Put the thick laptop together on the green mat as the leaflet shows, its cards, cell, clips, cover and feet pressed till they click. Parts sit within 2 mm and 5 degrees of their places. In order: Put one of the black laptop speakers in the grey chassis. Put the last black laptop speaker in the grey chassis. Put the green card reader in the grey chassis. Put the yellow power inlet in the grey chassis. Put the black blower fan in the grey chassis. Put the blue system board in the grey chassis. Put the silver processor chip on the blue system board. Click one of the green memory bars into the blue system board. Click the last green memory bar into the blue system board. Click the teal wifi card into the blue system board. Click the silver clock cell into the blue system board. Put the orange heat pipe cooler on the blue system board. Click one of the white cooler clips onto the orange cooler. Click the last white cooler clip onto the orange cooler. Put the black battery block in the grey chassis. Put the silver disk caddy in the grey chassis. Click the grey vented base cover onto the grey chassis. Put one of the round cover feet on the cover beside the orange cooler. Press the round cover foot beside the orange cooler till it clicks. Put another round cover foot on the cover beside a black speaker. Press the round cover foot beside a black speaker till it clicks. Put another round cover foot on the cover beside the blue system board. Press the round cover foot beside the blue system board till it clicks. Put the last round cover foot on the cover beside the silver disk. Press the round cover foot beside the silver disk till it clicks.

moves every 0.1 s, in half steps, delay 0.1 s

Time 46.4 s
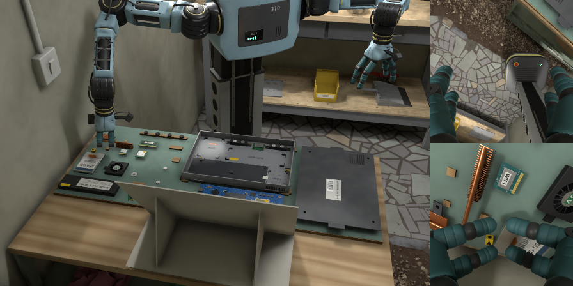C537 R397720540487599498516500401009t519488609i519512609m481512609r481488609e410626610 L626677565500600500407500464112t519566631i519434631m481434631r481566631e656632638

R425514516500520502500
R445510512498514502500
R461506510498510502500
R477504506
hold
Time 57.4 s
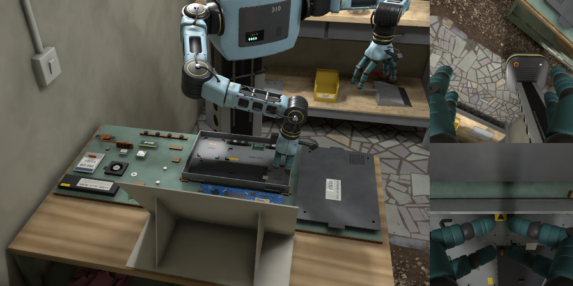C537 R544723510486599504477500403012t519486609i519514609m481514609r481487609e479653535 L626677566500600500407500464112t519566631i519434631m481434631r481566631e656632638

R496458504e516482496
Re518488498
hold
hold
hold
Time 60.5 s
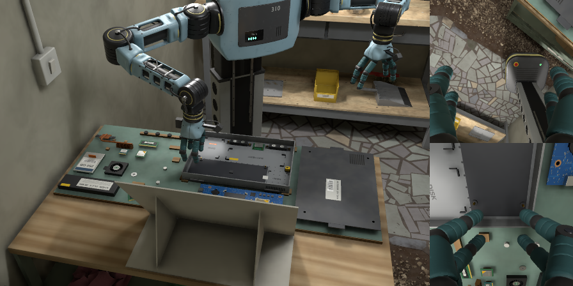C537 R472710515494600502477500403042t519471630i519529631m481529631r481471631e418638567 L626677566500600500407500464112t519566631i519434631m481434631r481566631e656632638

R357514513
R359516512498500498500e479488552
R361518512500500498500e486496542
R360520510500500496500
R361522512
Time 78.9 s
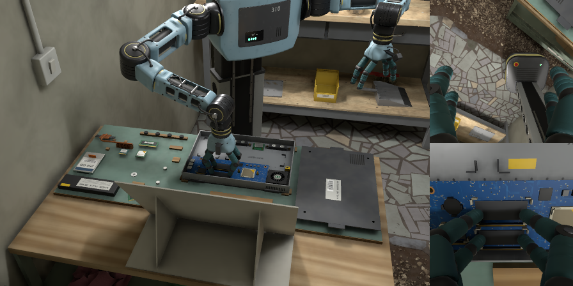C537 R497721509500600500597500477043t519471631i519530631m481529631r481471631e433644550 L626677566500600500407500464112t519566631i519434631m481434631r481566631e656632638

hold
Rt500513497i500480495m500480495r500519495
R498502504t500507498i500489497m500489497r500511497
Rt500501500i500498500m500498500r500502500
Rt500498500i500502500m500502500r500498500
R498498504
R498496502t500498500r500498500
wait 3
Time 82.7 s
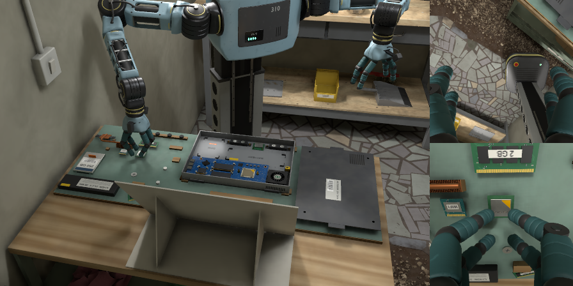C537 R428720532496599486597500477016t519484631i519516631m481516631r481484631e409627606 L626677565500600500407500464112t519566631i519434631m481434631r481566631e656632638

hold
R500508504
Re498516478
hold
hold
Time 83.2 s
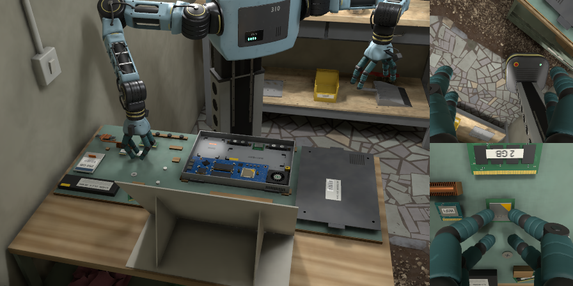C537 R428722532496599486597500476016t519484631i519516631m481516631r481484631e409628605 L626677565500600500407500464112t519566631i519434631m481434631r481566631e656632638

hold
Rt500506500i500495500m500495500r500505500
hold
Rt500506500i500499500m500495500r500506500
Rt500500499m500495500r500506500
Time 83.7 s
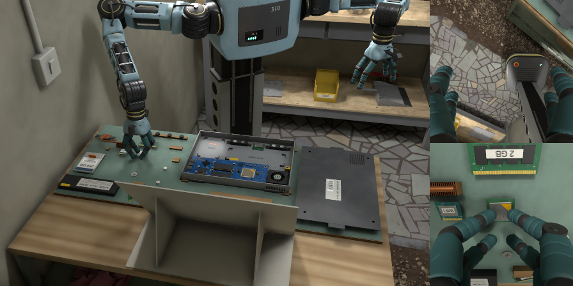C537 R428722532496599486597500477010t519487632i519514631m481513631r481487631e409629605 L626677566500600500407500464112t519566631i519434631m481434631r481566631e656632638

Rm500495500r500506500
Rm500495500r500506500
Rt500501500i500499500m500499500r500501500
Rt500505498i500492497m500493496r500507496
Rt500510496i500484493m500486492r500514492
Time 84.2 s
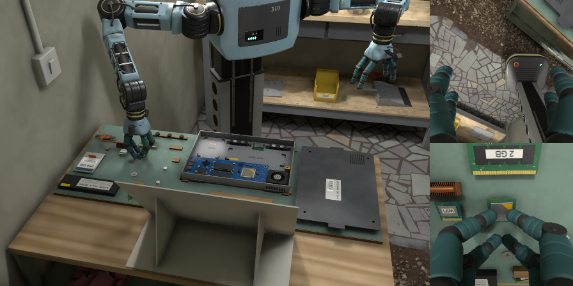C537 R428722532496599486597500477010t519488631i519513631m481508632r481493632e409629605 L626677565500600500407500464112t519566631i519434631m481434631r481566631e656632638

Rt500513494i500480490m500482490r500518489
hold
Rt500511495i500483492m500486493r500514492
Rt500507497i500488495m500492496r500508496
Rt500506498i500490496m500494497r500506497
hold
Rr500507497
hold
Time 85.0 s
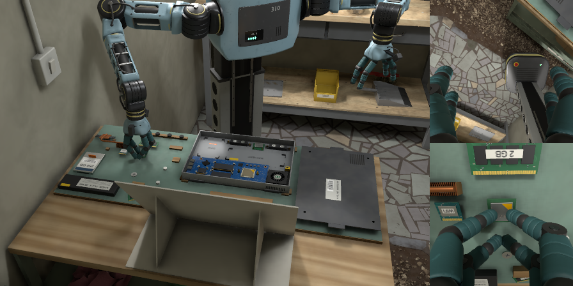C537 R428722532496599486597500477009t519488631i519513631m481507630r481495630e409629605 L626677565500600500407500464112t519566631i519434631m481434631r481566631e656632638

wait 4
R498490502
R504476502
R522470496
R547472487
R580476474
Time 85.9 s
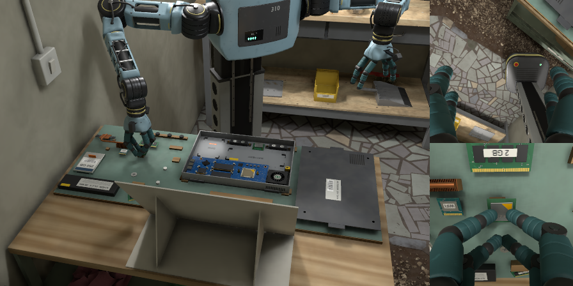C537 R430719532496599486597500476009t519488631i519513631m481507630r481494630e409628606 L626677565500600500407500464112t519566631i519434631m481434631r481566631e656632638

R605478465
R623480459
R630480457
R634482456t500508497i500488496m500491496r500509496
R634484456t500509497i500486495m500489495r500511495
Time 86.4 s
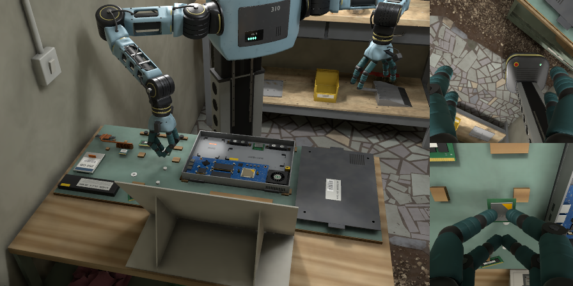C537 R453714523496599486597501476009t519488631i519513631m481507630r481494630e409631592 L626677565500600500407500464112t519566631i519434631m481434631r481566631e656632638

R636488458t500510496i500484494m500487494r500513494
R636492456t500509497i500486494m500489495r500511495
R636494456t500506498i500490496m500493497r500507497
R636496456e593532366
R636494456t500507497i500488495m500491496r500509496e606528375
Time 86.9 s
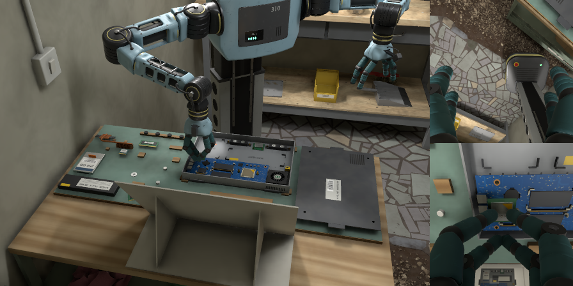C537 R482712513496599487597501476009t519488631i519513632m481506630r481495630e418639566 L626677565500600500407500464112t519566631i519434631m481434631r481566631e656632638

R634494456t500509496i500486494m500489495r500511494e613518386
R628496459t500510496i500484493m500488494r500513493
R621500464t500511495i500482492m500486493r500515492
R596510472t500512494i500480490m500484491r500516491
R570522479t500513494i500479490m500483491r500517491
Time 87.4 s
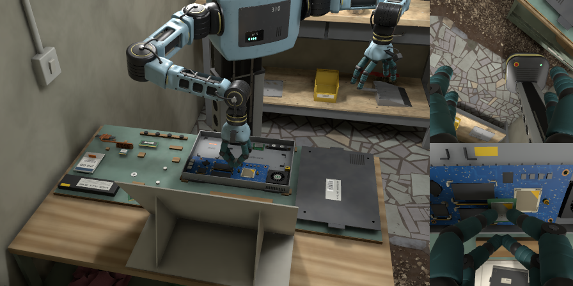C537 R510711504496599487597501476009t519488631i519514632m481506630r481495630e439643544 L626677565500600500407500464112t519566631i519434631m481434631r481566631e656632638

R537534488
R516540496
R500532502
Rt500511496i500482492m500486493r500514493
Rt500507497i500488495m500492496r500508496
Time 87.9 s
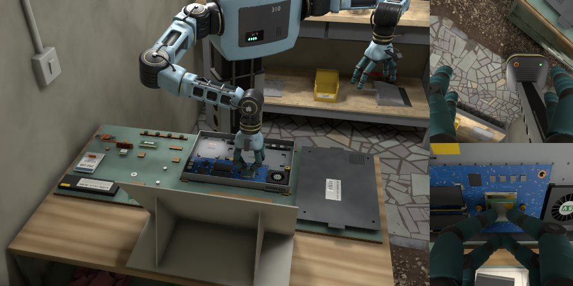C537 R517717501496599486597501477009t519488631i519514632m481506630r481495630e448646540 L626677566500600500407500464112t519566631i519434631m481434631r481566631e656632638

Rt500506498i500490496m500494497r500507497
hold
Rr500507497
hold
hold
R496500502
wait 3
R498504504500498500500
R500508504500496500500
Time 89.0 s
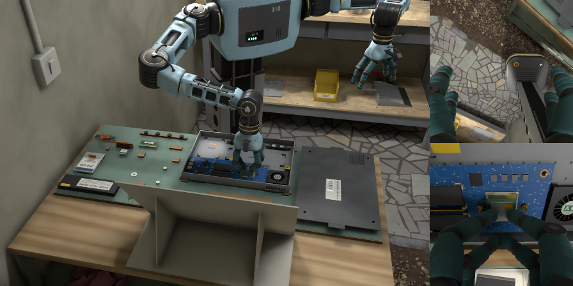C537 R516717501496599486597500477009t519488631i519513632m481507630r481495630e448646540 L626677566500600500407500464112t519566631i519434631m481434631r481566631e656632638

R500512504
R498512504
R498510504
R498508504
R498506504
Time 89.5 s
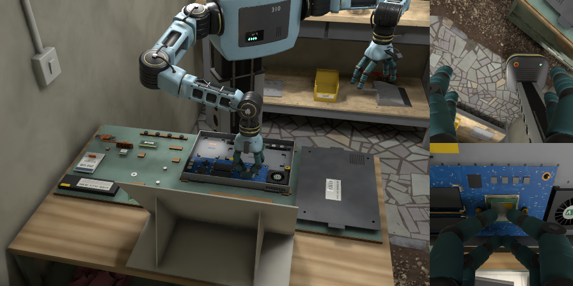C537 R517719502497599486598500478009t519488631i519513632m481507630r481495630e448647540 L626677565500600500407500464112t519566631i519434631m481434631r481566631e656632638

hold
hold
hold
Rm500493497
R498500502t500504498i500493497m500497498r500503498
Rt500499499i500498499m500504500r500495500
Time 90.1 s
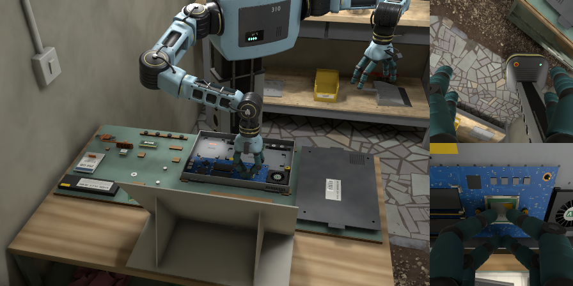C537 R517720502497599486598500478009t519488631i519513631m481507630r481495630e448647540 L626677566500600500407500464112t519566631i519434631m481434631r481566631e656632638

Rt500496500i500502500m500508501r500490501
Ri500503500m500508501
hold
Rr500497500
hold
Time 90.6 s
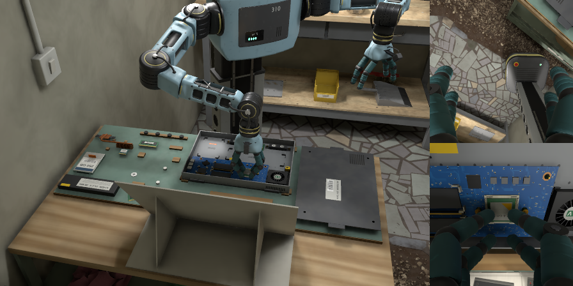C537 R517719502497599486598500478015t519484631i519516631m481515631r481485631e448647540 L626677566500600500407500464112t519566631i519434631m481434631r481566631e656632638

hold
R498486502t500488500i500512500m500512500r500488500
R494472503t500487500m500513500r500487500
R482464500498498500500t500490500
R466468497496494500500
R435478491494490501500
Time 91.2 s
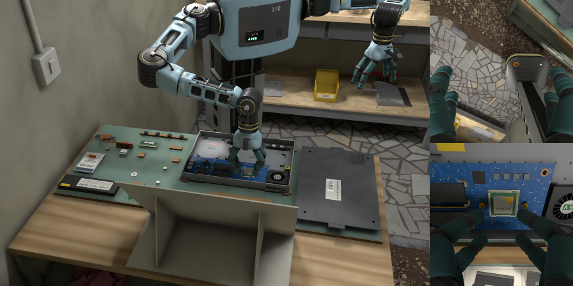C537 R515715501497599486598500479039t519472631i519527631m481527631r481473631e447646540 L626677565500600500407500464112t519566631i519434631m481434631r481566631e656632638

R408488485492488501500
R383496480490484501500
R371500477488482503500
R365502476486482503500
R363502476486482503500
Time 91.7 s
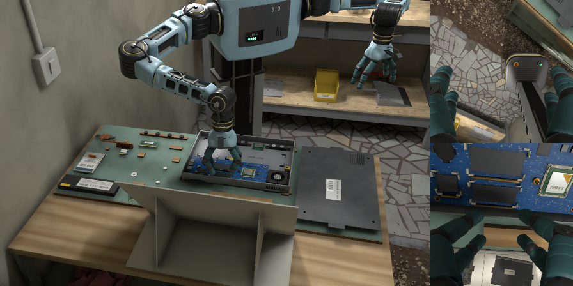C537 R495713497498598479599499490040t519472631i519528631m481529631r481472631e432643550 L626677566500600500407500464112t519566631i519434631m481434631r481566631e656632638

R363504478486482501500
R363504476486482501500
R363506476486482501500
R365508476484482502500
R365512478484482500500
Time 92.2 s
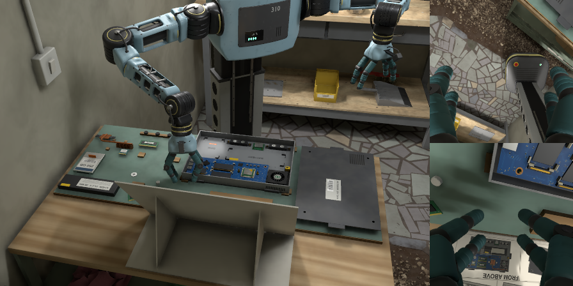C537 R466713491501595469600500503040t519472631i519528631m481529631r481472631e418639566 L626677566500600500407500464112t519566631i519434631m481434631r481566631e656632638

R367514477486484499500
R371516479486484499500
R383516480488486499500
R408516485490488499500
R435514491492492501500
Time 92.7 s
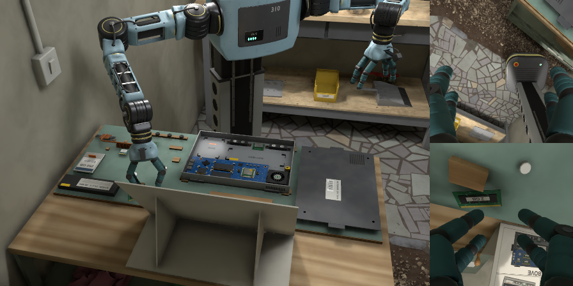C537 R440717485507592460599499515040t519472631i519528631m481529631r481471631e413636577 L626677565500600500407500464112t519566631i519434631m481434631r481566631e656632638

R464508498
R484504500
R496500502498498500500
hold
hold
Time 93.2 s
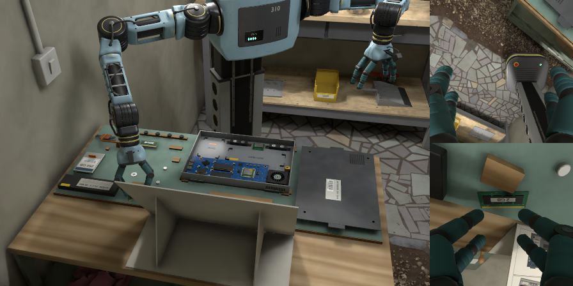C537 R433718484508590458598500518040t519472631i519528631m481529631r481471631e412635578 L626677565500600500407500464112t519566631i519434631m481434631r481566631e656632638

R500500504500500500500
hold
R502506504
R504516504
R506522503502500500500
R504524504
R502520504
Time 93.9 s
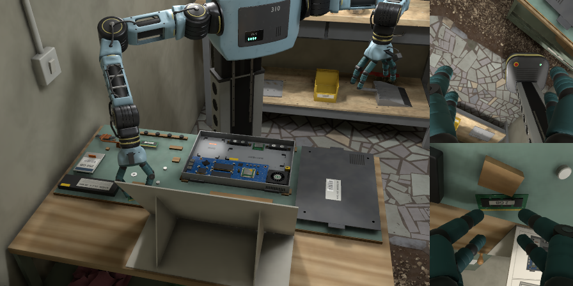C537 R434720484508591458598500519040t519472631i519528631m481529631r481471631e413636577 L626677565500600500407500464112t519566631i519434631m481434631r481566631e656632638

R500518504
R500512504
hold
hold
Ri500501500
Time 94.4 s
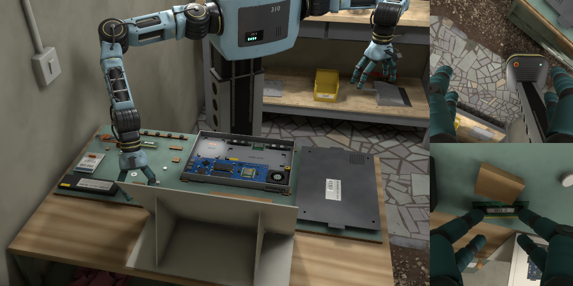C537 R434723484508591459598500518040t519472631i519528631m481529631r481471631e413636576 L626677566500600500407500464112t519566631i519434631m481434631r481566631e656632638

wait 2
Rt500505500i500495500m500495500r500505500
hold
Rt500505500m500495500r500505500
Rt500500499i500498500m500495500r500505500
Rt500502500m500499500r500501500
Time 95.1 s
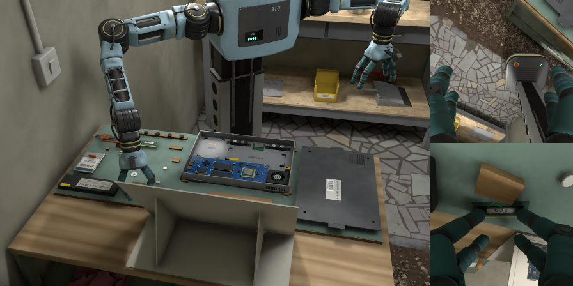C537 R434723484508591459598500518037t518473631i519526631m481524631r481476631e413637576 L626677566500600500407500464112t519566631i519434631m481434631r481566631e656632638

Rt500507499i500490498m500492498r500508498
Rt500512497i500483495m500486495r500514495
Rt500515495i500478492m500482493r500518493
Ri500478493m500488495r500513495
Rm500494498r500506498
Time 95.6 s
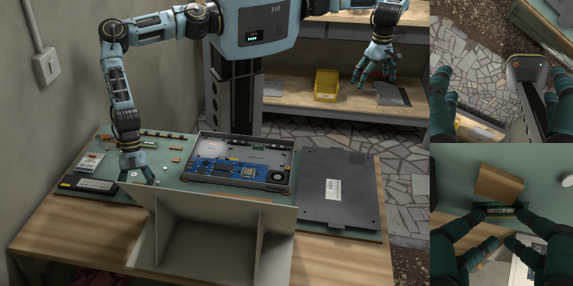C537 R434723484508591459598500518037t518473631i519526631m481508626r481492626e413637576 L626677565500600500407500464112t519566631i519434631m481434631r481566631e656632638

Rt500515496m500498500
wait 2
R500490504
R500478504
R505462506t500513497i500481494m500501500r500499500
R515454507498502500500t500509498i500487496m500507502r500493502
R536460514498508500500t500507499i500489497m500508503r500492503
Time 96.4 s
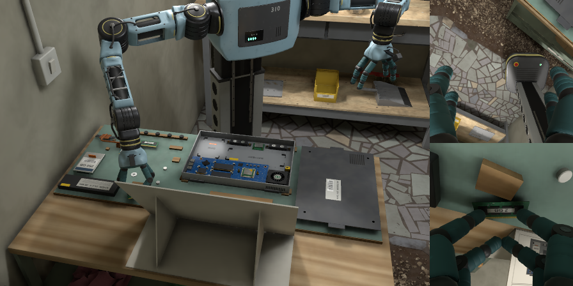C537 R434720484508591459598500518037t518473631i519526631m481507626r481493626e413636577 L626677565500600500407500464112t519566631i519434631m481434631r481566631e656632638

R560472520500512500500
R587480527500516500500
R606484531500520500500
R618484534500522500500t500508498i500488497m500500499r500500499
R624484538500524500500t500509498i500486496m500497499r500503499
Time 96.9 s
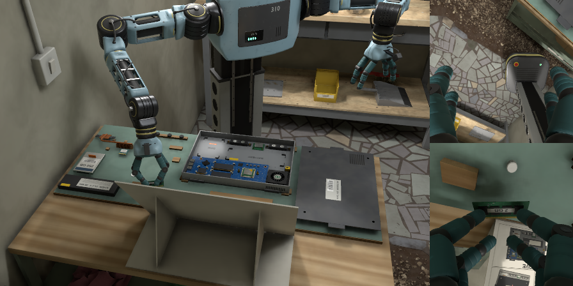C537 R447713488504591458600500510037t518473631i519526631m481515629r481485629e412635578 L626677565500600500407500464112t519566631i519434631m481434631r481566631e656632638

R626482537500524500500t500511497i500484495m500495498r500505498
R626482537500524498500t500512497i500482495m500494498r500506498
R624486538500524498500t500513496i500480493m500494497r500506497
R622492538500524498500t500515496i500478493m500494498r500506498
R614498537500524500500e569538407
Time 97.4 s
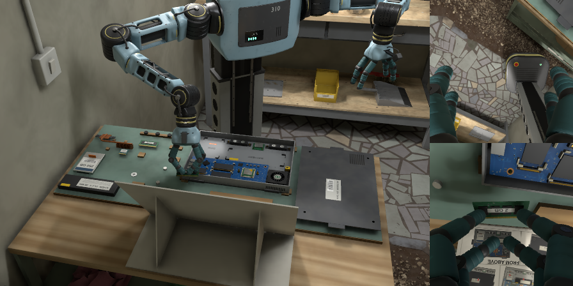C537 R473710495497591458600500492037t518474631i519526631m481509627r481491627e417639568 L626677565500600500407500464112t519566631i519434631m481434631r481566631e656632638

R602504532500520500500m500498499e573534412
R579516524498516500500e567528427
R556528518500510500500
R531538513500506500500t500510497i500484495m500504501r500496501
R513538509t500507498i500489497m500508503r500491503
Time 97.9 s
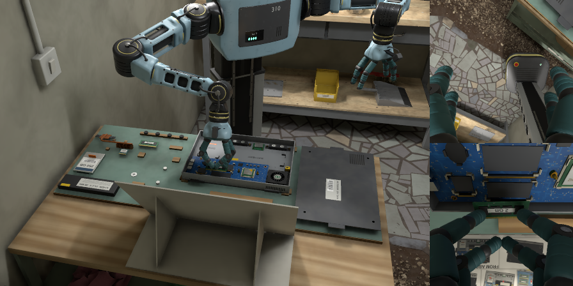C537 R493711501490590458598500478037t518474631i519526632m481507626r481493626e428645554 L626677565500600500407500464112t519566631i519434631m481434631r481566631e656632638

R502528504
hold
Rr500498501
hold
hold
